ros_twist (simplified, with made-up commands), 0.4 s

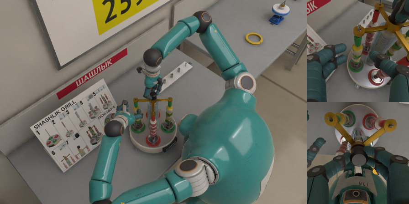R 367 -45 344, 1 -1 -100, -8 -100 1, 21, tips 0 -19 145, 12 17 146, -12 20 147. L 419 49 298, 22 -79 -57, -96 -27 1, 40, tips 0 29 145, 12 -28 146, -12 -28 146. Base. Camera -37 625 1334, 31 -51 -80, -86 -51 0

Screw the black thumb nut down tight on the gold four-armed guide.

right_twist: {linear: {x: 0.001, y: 0.000, z: 0.002}, angular: {x: 0.02, y: -0.02, z: -2.06}}
right_gripper: {position: 0.006}
right_thumb: {thumb_x: 0.000, thumb_y: 0.000, thumb_z: 0.000}
right_index: {index_x: 0.000, index_y: 0.000, index_z: 0.000}
right_middle: {middle_x: 0.000, middle_y: 0.000, middle_z: 0.000}
left_twist: {linear: {x: 0.000, y: 0.000, z: 0.000}, angular: {x: 0.00, y: 0.00, z: 0.00}}
left_gripper: {position: 0.040}
left_thumb: {thumb_x: 0.000, thumb_y: 0.000, thumb_z: 0.000}
left_index: {index_x: 0.000, index_y: 0.000, index_z: 0.000}
left_middle: {middle_x: 0.000, middle_y: 0.000, middle_z: 0.000}
cmd_vel: {linear: {x: 0.000, y: 0.000}, angular: {z: 0.000}}
